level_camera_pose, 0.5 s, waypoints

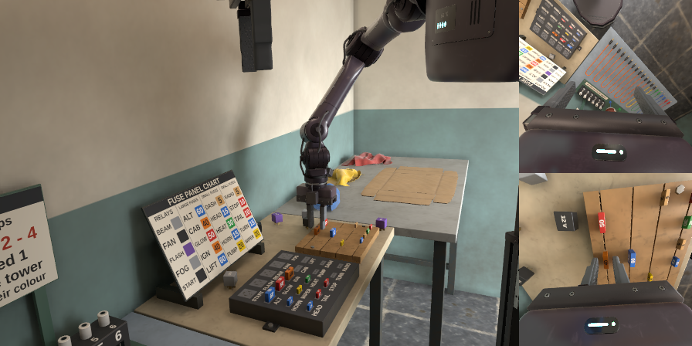R 150 448 1151, -1 100 0, 88 0 -48, 26. L -4 -18 536, 0 100 0, 16 0 -99, 110. Base. Camera 498, -1 24 97, 100 5 0
R537612538499600500588500452026 L499496384500600500516500401110 B500500500

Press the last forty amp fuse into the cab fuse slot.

R538615538500600500588500453026
